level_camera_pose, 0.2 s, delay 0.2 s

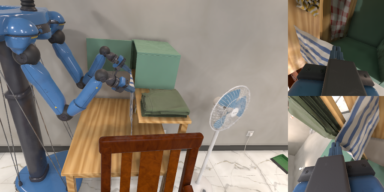R -22 501 995, 74 52 43, -66 65 37, 2. L -59 479 1268, 80 59 9, 59 -81 6, 2. Base. Camera 932, 5 47 88, 99 -10 0
R494625499574552543434565537002 L485620567580559509559419506002 B500500500

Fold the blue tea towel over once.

R494625499574552542434565537000 L485620567580559509558419506000
